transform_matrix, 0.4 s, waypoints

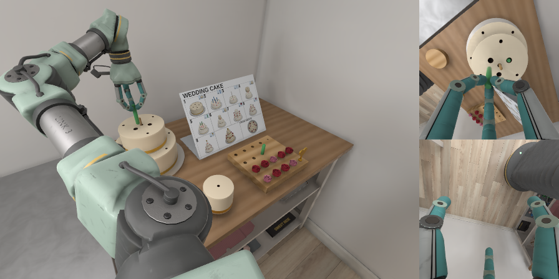R 385 -351 358, 0 0 -100, 0 100 0, 142, tips 0 -82 147, 71 41 147, -71 41 147. L 14 758 288, 0 0 -100, -23 97 0, 8, tips 0 11 146, 11 -7 146, -11 -6 146. Base. Head 70 37. Camera 51 83 611, 27 75 -60, 94 -34 0
right matrix: -1.000 0.001 0.000 0.385 0.001 1.000 0.001 -0.351 0.000 0.001 -1.000 0.358; gripper: 0.142; thumb: 0.000 -0.082 0.147; index: 0.071 0.041 0.147; middle: -0.071 0.041 0.147
left matrix: -0.973 -0.230 0.004 0.014 -0.230 0.973 -0.002 0.758 -0.003 -0.003 -1.000 0.288; gripper: 0.008; thumb: 0.000 0.011 0.146; index: 0.011 -0.007 0.146; middle: -0.011 -0.006 0.146
base: 0.000 0.000 0.000
head: 1.223 0.645

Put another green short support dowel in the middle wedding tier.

right matrix: -1.000 0.001 -0.001 0.386 0.001 1.000 0.001 -0.350 0.001 0.001 -1.000 0.358
left matrix: -0.971 -0.237 0.002 0.003 -0.237 0.971 0.002 0.767 -0.002 0.002 -1.000 0.273; gripper: 0.000; thumb: 0.000 0.000 0.140; index: -0.003 0.002 0.137; middle: 0.004 0.002 0.137
head: 1.221 0.646
